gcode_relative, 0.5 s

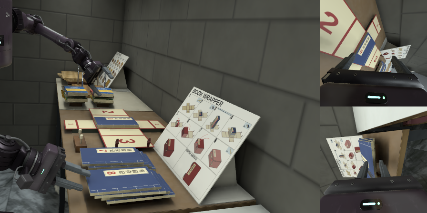R 533 -463 62, 86 28 -42, -40 -12 -91, 32. L 498 279 179, 68 -46 -57, 48 -32 82, 110. Base. Camera 651 -1186 457, 9 97 -24, 99 -6 11

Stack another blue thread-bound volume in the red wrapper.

T1 G91 G1 X19.9 Y6.4 Z2.2 A-0.1 B-0.2 C0.0 S32.1
